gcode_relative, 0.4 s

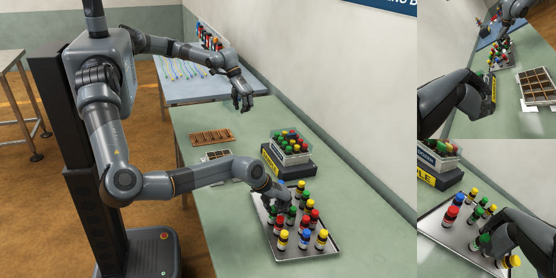R 583 -352 81, 0 1 -100, 100 1 0, 16, tips 17 30 123, 25 64 124, 6 61 124, -13 40 60. L 549 80 232, 0 -1 -100, -57 82 -1, 21, tips 17 -29 123, 25 -66 124, 6 -65 125, -13 -40 66. Base. Camera 298 -980 797, 9 83 -56, 99 -11 -1

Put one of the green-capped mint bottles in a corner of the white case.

T1 G91 G1 X-8.1 Y10.7 Z66.2 A0.0 B0.0 C2.5 S0.7
T1 M100 (ring) -0.2 1.8 -3.4
T2 G91 G1 X0.0 Y0.0 Z0.0 A0.0 B0.0 C0.0 S20.8
